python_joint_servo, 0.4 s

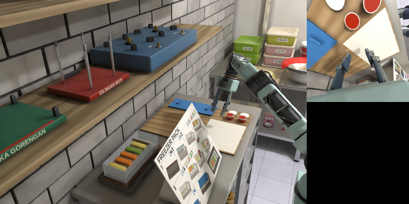R joints 31 61 -48 48 58 97 51, 513 -400 95, 17 34 -92, -90 43 0, 56. Torso joints 339. Base. Camera 168 881 825, 45 -77 -46, -87 -48 -5
arm.servo_j([0.540, 1.061, -0.830, 0.846, 1.012, 1.700, 0.886])
arm.gripper.move(0.056)
torso.move(0.339)
base.move(0.000, 0.000, 0.000)

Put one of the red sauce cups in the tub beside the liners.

arm.servo_j([0.767, 1.121, -0.787, 0.800, 1.189, 1.732, 1.019])
